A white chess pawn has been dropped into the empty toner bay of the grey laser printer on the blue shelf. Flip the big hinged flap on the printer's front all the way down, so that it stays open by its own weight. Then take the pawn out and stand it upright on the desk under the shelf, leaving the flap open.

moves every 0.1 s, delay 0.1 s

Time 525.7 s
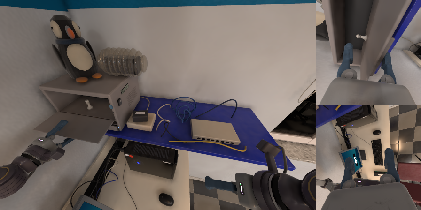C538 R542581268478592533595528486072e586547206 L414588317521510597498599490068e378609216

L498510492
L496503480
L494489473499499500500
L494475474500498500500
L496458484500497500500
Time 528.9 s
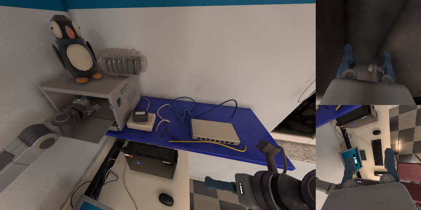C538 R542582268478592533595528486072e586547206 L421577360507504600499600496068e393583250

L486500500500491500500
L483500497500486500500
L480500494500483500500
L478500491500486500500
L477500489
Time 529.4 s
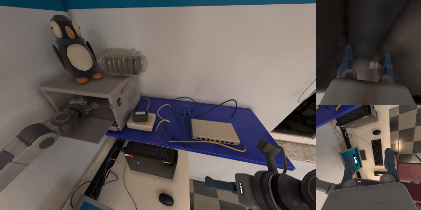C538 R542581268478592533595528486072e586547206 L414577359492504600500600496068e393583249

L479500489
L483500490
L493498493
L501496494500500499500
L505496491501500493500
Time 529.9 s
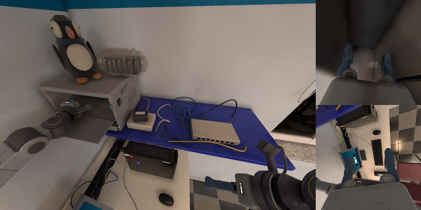C538 R542582268478592533595528486072e586547206 L407577355486505599500600495068e389584245

L505497486502499486500
L505497480503499478500
L504497477503497472500
L502498481502494468500
L498500488500491466500
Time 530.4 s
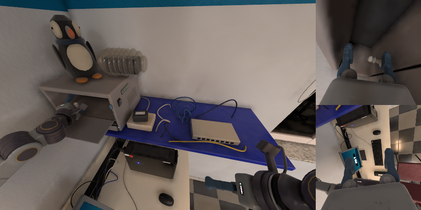C538 R542581268478592533595528486072e586547206 L409575348485505599523597499068e387586242

L495501494498489465500
L494502496497488465500
L494503497496487465500
L495503497496487465500
L495503497496487465500
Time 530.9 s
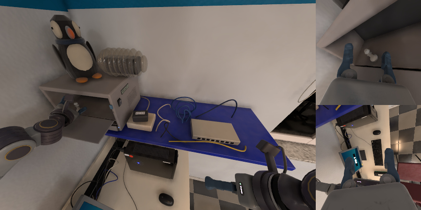C538 R542582268478592533595528486072e586547206 L407576344476517596568573505068e389583244

L495504496496487465500
L495505496496487465500
L495506496496488466500e510494510
L496506497496489469500
L496506497497490473500
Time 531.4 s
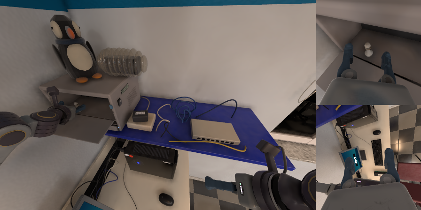C538 R542582268478592533595528486072e586547206 L405578343472536589594529518068e394578248

L498504498497492480500
L498503498498494486500
L499501499499497492500
hold
hold
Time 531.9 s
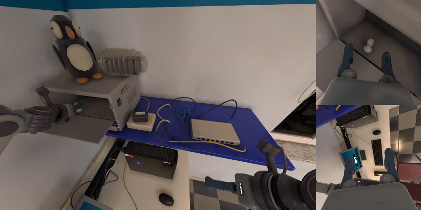C538 R542582268478592533595528486072e587548206 L404580342475547585596501528068e396577250

hold
L499502507500504500468
L498505514500508500500
L497507520500509500500
L497507521500507500500
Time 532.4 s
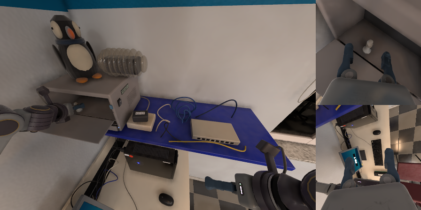C538 R542582268478592533595528486072e587547206 L403580344479547586597500524065e396578250

L497506519
L497505515
L498503509
L499502504
hold
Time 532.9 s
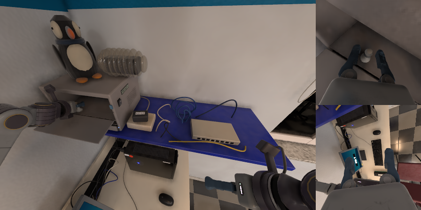C538 R542582268478592533595528486072e587548206 L402583351484548587598500518036e398578253

hold
hold
L500500500500500500464
hold
hold
hold
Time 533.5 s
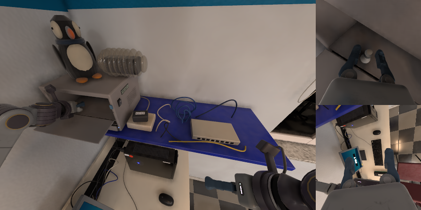C538 R542582268478592533595528486072e587547206 L402583351484547587598500518031e398578253

hold
hold
hold
hold
hold
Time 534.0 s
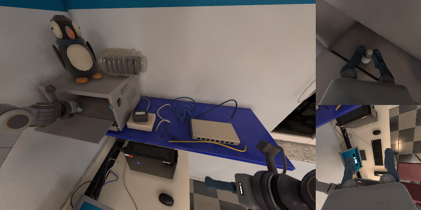C538 R542582268478592533595528486072e587547206 L402583351484547587598500518017e398578253

hold
L500497499
L500493496500501500500
L500490489
L500491480500502500500
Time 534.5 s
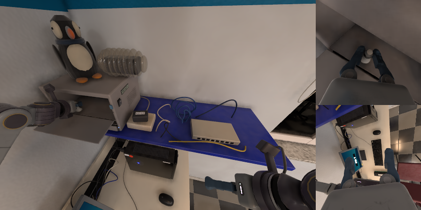C538 R542582268478592533595528486072e587548206 L402582351484547587598500518016e398578253

L499493471500503500500
L499493464500504500500
L501495462500505500500
L507496463499506500500
L512497469499507500500
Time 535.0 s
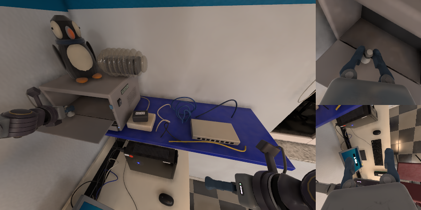C538 R542582268478592533595528486072e587547206 L402578337489546588599500513016e391580245

L515498475499508500500
L512499483
L507500491499504500500
hold
L501500499500501500500
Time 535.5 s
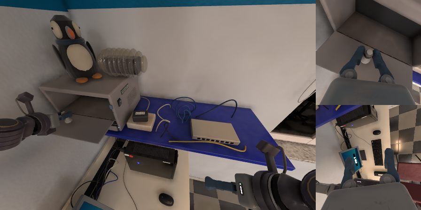C538 R542582268478592533595528486072e587547206 L407578328496547588600500504016e387581240

hold
hold
hold
B499497500
B499489500
B500476500
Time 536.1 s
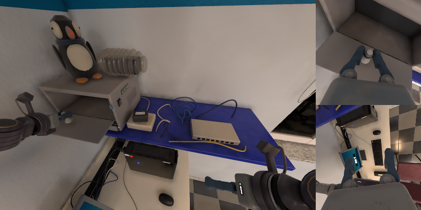C538 R542582268478592533595528486072e587548206 L407578328496547588600500504016e387582240

B500463501
B500453501
B499445501
B499440501
B499437501
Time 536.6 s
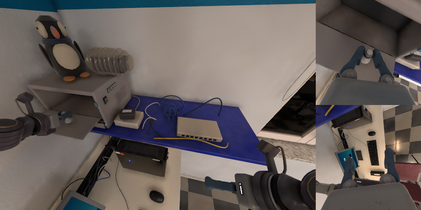C538 R542582268478592533595528486072e587547206 L407578328496547588600500504016e387582240

B499438500
B499441500
B499447501
B500455501
B500466501
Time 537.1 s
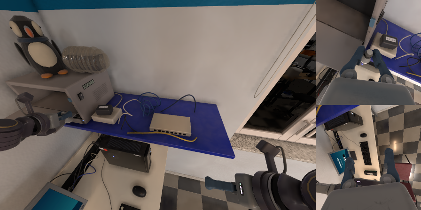C538 R542582268478592533595528486072e586548206 L407578328496547588600500504016e387582240

B500477500
B500490500
hold
hold
hold
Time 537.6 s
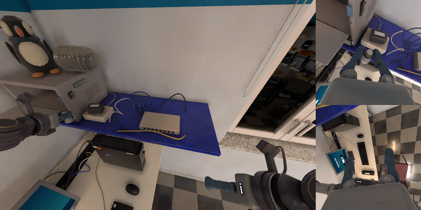C538 R542582268478592533595528486072e587548206 L407578328496547588600500504016e387582240

hold
hold
R500501500 L500501500
R500506500e500506500 L500506500e500506500
R500514500e500514500 L500514500e500514500
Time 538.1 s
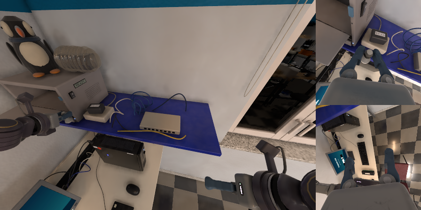C538 R542582268478592533595528486072e587547206 L407578328496547588600500504016e387582240

R500522500e500522500 L500523500e500522500
R500529500e502527501 L500529500e499528499
R500532500e503529501 L500531500e498529498
R500529500e502528500 L500529500e499528499
R500527500e501527500 L500527500e500527500
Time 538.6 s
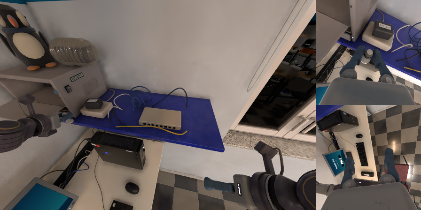C538 R542583268478592533595528486072e587547207 L407579328496547588600500504016e387581240

R500526500e500526500 L500526500e500526500
R500525500e500526500 L500525500e500525500
R500525500e500525500 L500525500e500525500
R500523500e499524499 L500523500e501524501
R500519500e496522499 L500519500e502522502
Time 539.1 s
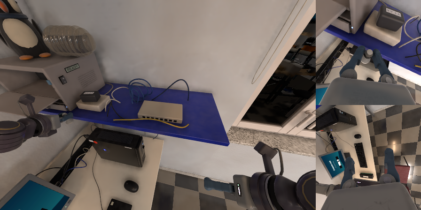C538 R542583268478592533595528486072e587547207 L407579328496547588600500504016e386581240

R500511500
hold
hold
L500501500
hold
hold
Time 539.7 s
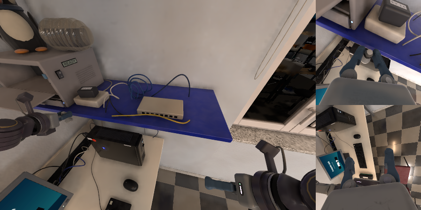C538 R542582268478592533595528486072e587548206 L407578328496547588600500504016e387582240

L503513499
L507528497
L510543496
L513552495
L514558494
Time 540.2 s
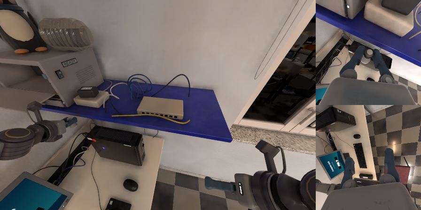C538 R542582268478592533595528486072e587548206 L409588327496547588600501504016e385585238

L515561494
L515562494
L515563494
L514563494
L512564495
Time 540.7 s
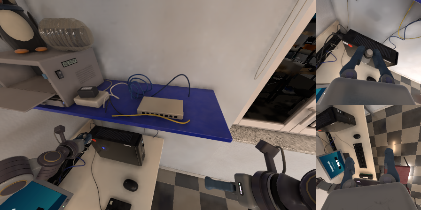C538 R542582268478592533595528486072e587548206 L416614325496547588600501504016e381594233

L510564497
L508564498
L506564499
L505564499
L504564499
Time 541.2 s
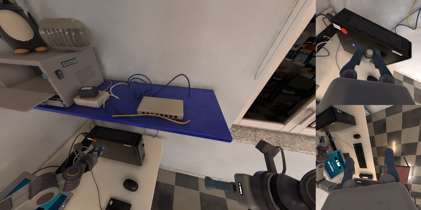C538 R542582268478592533595528486072e587548206 L420642324496547588600500504016e381599232

L504564499
L505564499
L505564500
L506564500
L506564500
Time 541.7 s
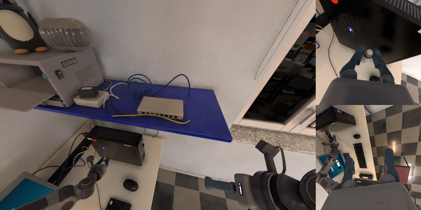C538 R542582268478592533595528486072e587548206 L422671324496547588600500504016e386605242

L506564500500501500500
L506564500
L505564500
L504563501
L503558501
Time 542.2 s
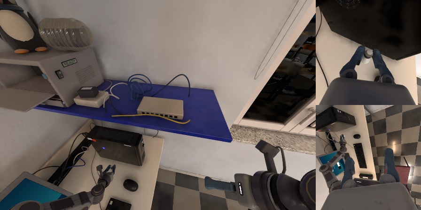C538 R542582268478592533595528486072e587548206 L424699325497547588600500503016e399619254

L503550501
L502539501
L501528501
L500516501
hold
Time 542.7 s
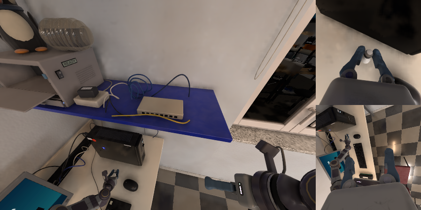C538 R542582268478592533595528486072e587548206 L425717325498547588600500503016e413636254

hold
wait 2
L501501500
L500503500
L500505500
L500505500
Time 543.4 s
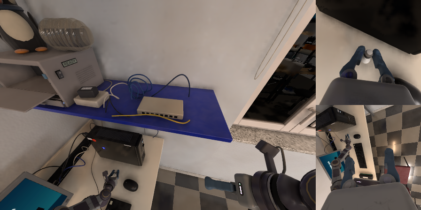C538 R542582268478592533595528486072e587548206 L425719325497547588600500503016e415638253

L500505500
L500505500
L500506500
L500506500
L500500500
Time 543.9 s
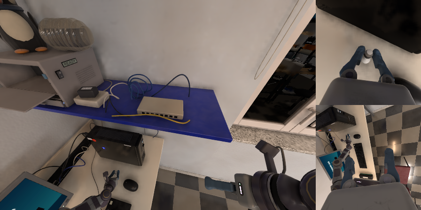C538 R542582268478592533595528486072e587548206 L425721325497547588600500503016e417640253

hold
hold
hold
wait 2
L500500500500500500530
hold
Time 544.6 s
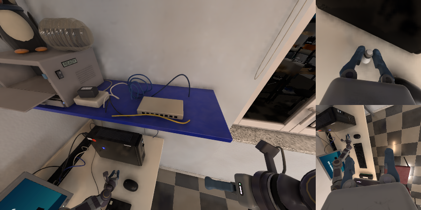C538 R542582268478592533595528486072e587548206 L425721325497547588600500503016e417640253

hold
hold
hold
hold
hold
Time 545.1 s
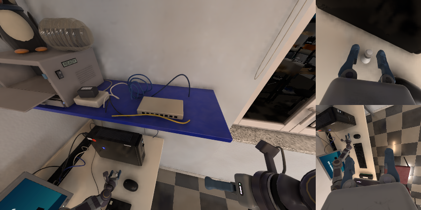C538 R542582268478592533595528486072e587548206 L425721325497547588600500503045e417640253

hold
L500499498
L500495491
L500490484
L500481476
L501472472
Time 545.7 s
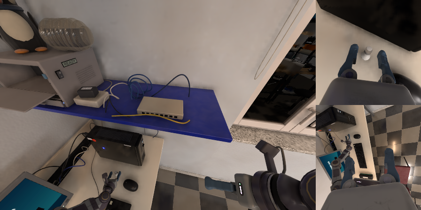C538 R542582268478592533595528486072e587548206 L425719322497547588600500503046e414638253

L501461473
L500453477
L500450482
L500453485
L500462488
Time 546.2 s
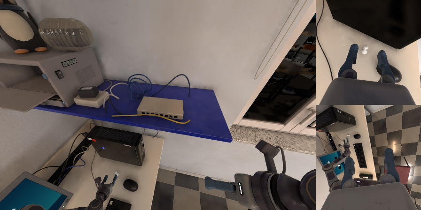C538 R542582268478592533595528486072e587548206 L426700311497548588600500504046e400624252

L501471491
L500483495
hold
L500498500
hold
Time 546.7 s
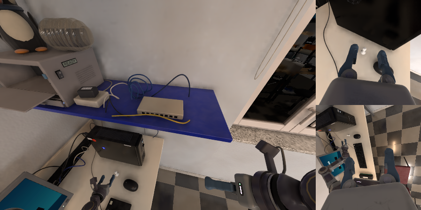C538 R542582268478592533595528486072e587548206 L426691308497548588600500503046e394616249

hold
hold
hold
hold
hold
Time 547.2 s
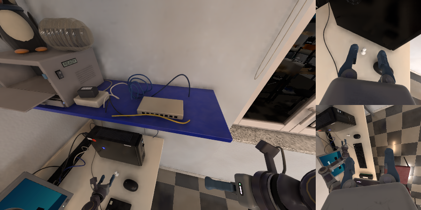C538 R542582268478592533595528486072e587548206 L426691308497547588600500503046e394616249

hold
hold
hold
hold
hold
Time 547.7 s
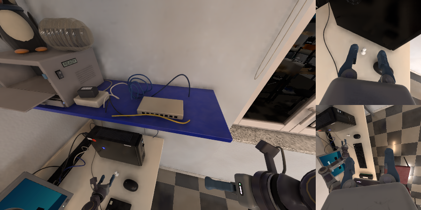C538 R542582268478592533595528486072e587548206 L426691308497547588600500503046e394616249

done
